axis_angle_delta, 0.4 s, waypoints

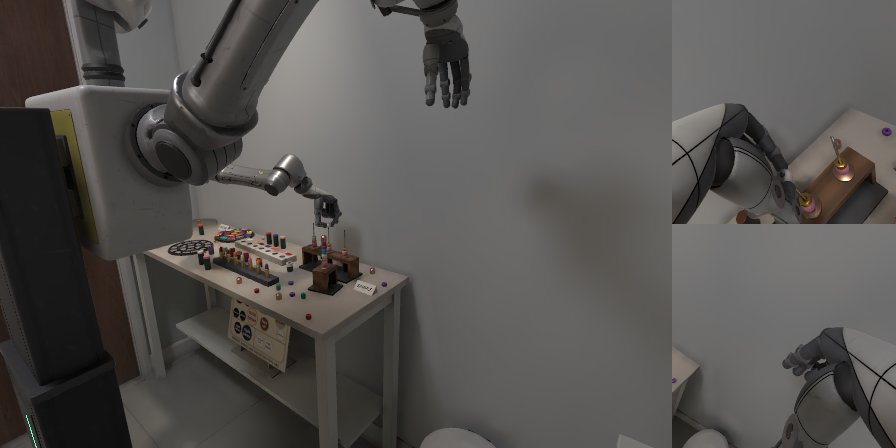R 500 -455 1337, 0 0 -100, 100 0 0, 104, tips 9 -10 133, 25 112 135, 7 113 135, -11 113 131. L 650 -20 964, -6 -17 -98, -94 34 0, 3, tips 17 -37 122, 19 -65 124, 7 -47 73, -11 -45 65. Base. Camera -230 -766 1298, 75 60 -27, 62 -78 -2

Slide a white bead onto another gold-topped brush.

right position: 0.0 0.0 0.0; rotation: -0.97 -0.22 -0.05 0.1
left position: 0.0 0.0 -4.7; rotation: 0.59 0.81 0.01 0.1; gripper: 0.1; thumb: 0.0 -0.4 -0.1; index: 0.1 0.3 -0.1; middle: 0.0 0.0 0.0; ring: 0.0 0.0 -0.1
base: 0.0 0.0 0.0
